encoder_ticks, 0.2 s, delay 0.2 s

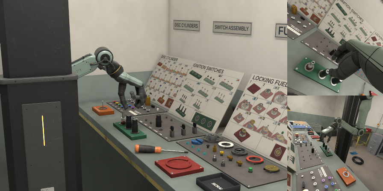R joints 96 -13 127 8 -76 -10, 87 -399 944, 1 -3 -100, 9 -100 3, 34, tips 20 30 148, 31 83 150, 8 83 150, -13 48 80. Torso joints 757. Base. Camera -1456 63 1347, 92 -31 -22, -32 -95 -1
3136,1902,3488,2134,1187,1933,34,20,30,148,31,83,150,8,83,150,-13,48,80,757,0,0,2048

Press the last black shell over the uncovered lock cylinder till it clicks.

3103,2037,3368,2107,1163,1963,34,19,30,148,31,83,150,8,83,150,-13,48,80,757,0,0,2048
